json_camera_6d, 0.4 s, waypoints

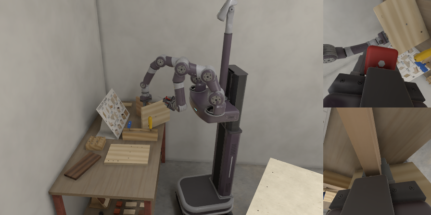R -132 7 2244, 5 91 40, 76 -29 58, 22. L 50 -46 1902, -36 -18 92, -49 87 -2, 46. Base. Camera 1908, 0 -89 -45
{"right": {"position": [-0.132, 0.007, 2.244], "rotation": [-0.644, -0.280, 0.712, 0.763, -0.292, 0.576], "gripper": 0.022}, "left": {"position": [0.050, -0.046, 1.902], "rotation": [0.797, 0.452, 0.400, -0.487, 0.873, -0.016], "gripper": 0.046}, "base": [0.000, 0.000, 0.000]}

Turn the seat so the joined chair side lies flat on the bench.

{"right": {"position": [-0.115, -0.006, 2.265], "rotation": [-0.643, -0.281, 0.712, 0.764, -0.295, 0.574], "gripper": 0.000}, "left": {"position": [0.050, -0.047, 1.902], "rotation": [0.797, 0.451, 0.401, -0.486, 0.874, -0.015], "gripper": 0.036}, "base": [0.019, 0.020, 0.000]}
